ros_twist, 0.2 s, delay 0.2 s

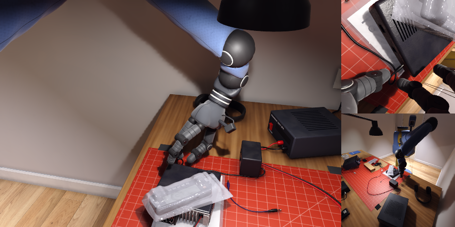R 384 -727 51, -34 40 -85, -66 54 52, 43, tips 0 -26 177, 15 72 179, -15 8 177. Camera -261 -826 571, 84 19 -50, 22 -98 0

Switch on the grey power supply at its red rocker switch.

twist: {linear: {x: 0.101, y: -0.065, z: 0.091}, angular: {x: -0.40, y: -0.29, z: 0.43}}
gripper: {position: 0.043}
thumb: {thumb_x: 0.000, thumb_y: 0.000, thumb_z: 0.000}
index: {index_x: 0.000, index_y: 0.003, index_z: -0.008}
middle: {middle_x: 0.000, middle_y: 0.009, middle_z: 0.000}
